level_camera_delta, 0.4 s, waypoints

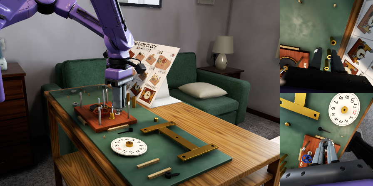R -62 271 747, 0 100 -1, -46 0 -89, 12. L -98 298 1079, 0 100 0, 84 0 54, 28. Base. Camera 1179, 1 30 95, 100 -3 0

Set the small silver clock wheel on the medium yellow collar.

R468501567501500500488 L497505533501500500500 B500500500
